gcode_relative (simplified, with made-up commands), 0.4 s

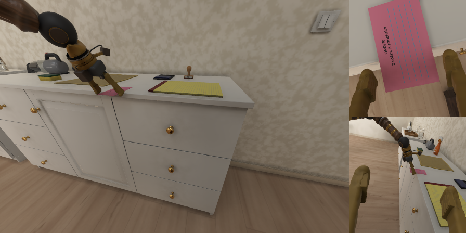R 417 -165 258, 10 99 -7, 99 -11 -5, 100. L 559 386 12, 50 0 -87, 0 -100 0, 94. Camera 176 22 143, 85 21 -48, 24 -97 0

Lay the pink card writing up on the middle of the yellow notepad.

T2 G91 G1 X-0.6 Y0.4 Z-0.1 A0.0 B0.0 C0.0 S72.6
